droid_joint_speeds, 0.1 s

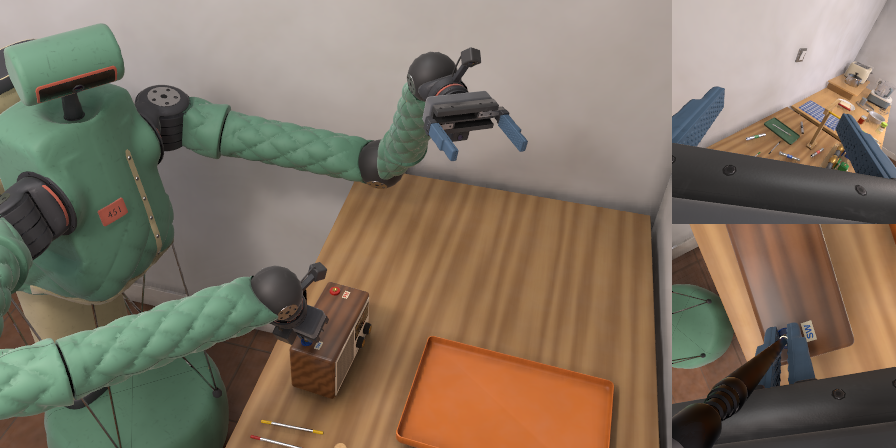R joints 113 51 -107 115 -63 63 -34, 695 -131 141, -1 44 -90, 100 1 0, 8. L joints 79 21 -32 92 -122 59 14, 937 31 536, 72 -69 -7, -68 -73 7, 110. Torso joints 484. Base. Camera 1190 -929 1171, -37 68 -63, 88 47 0

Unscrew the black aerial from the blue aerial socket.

[-0.25, -0.17, 0.25, -0.33, 0.36, 0.67, -1.44, 1.00, 0.00, 0.00, 0.00, 0.00, 0.00, 0.00, 0.00, 0.00, 0.000, 0.000, 0.000, 0.00]
